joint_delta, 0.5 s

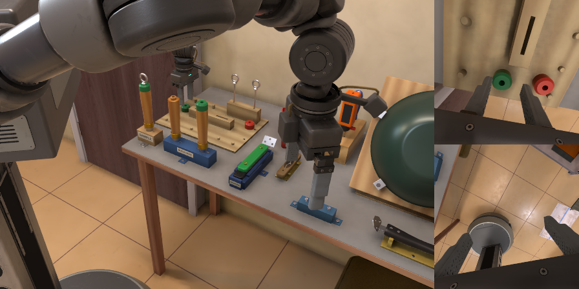R joints 126 35 -127 97 -72 27 147, 543 -325 370, 0 0 -100, 0 -100 0, 110. L joints 84 67 -123 89 -52 -2 -110, 413 554 54, -1 0 -100, -66 -75 0, 44. Torso joints 765. Base. Camera 337 -793 771, 12 81 -57, 99 -15 0

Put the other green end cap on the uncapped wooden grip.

L485499497477519507483500 B500500500
